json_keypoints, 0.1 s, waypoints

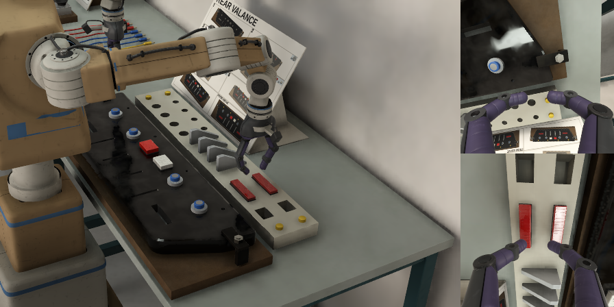R 489 -229 65, -1 1 -100, -100 -1 1, 31, tips 0 -24 146, 0 24 147. L 338 300 141, 0 0 -100, 17 98 0, 26, tips 0 22 130, 0 -21 130. Base. Camera -335 -1500 1031, 43 73 -52, 87 -49 4
{"right": {"points": [490.5, -229.5, 184.9, 514.6, -228.5, 64.6, 463.5, -228.7, 65.2], "thumb": [0.0, -24.1, 145.7], "index": [0.0, 23.6, 146.7]}, "left": {"points": [338.1, 300.2, 260.6, 342.1, 322.5, 140.5, 334.1, 277.2, 140.6], "thumb": [0.0, 21.7, 129.7], "index": [0.0, -20.9, 130.4]}, "base": [0.0, 0.0, 0.000]}

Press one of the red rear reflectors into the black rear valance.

{"right": {"points": [513.9, -241.9, 163.0, 539.5, -241.1, 43.0, 487.7, -241.8, 43.1], "thumb": [0.0, -24.3, 145.8], "index": [0.0, 24.1, 146.8]}, "left": {"points": [338.0, 300.8, 260.3, 341.9, 323.0, 140.2, 333.9, 277.7, 140.4], "thumb": [0.0, 21.9, 129.7], "index": [0.0, -20.3, 130.0]}, "base": [0.0, 0.8, 0.000]}
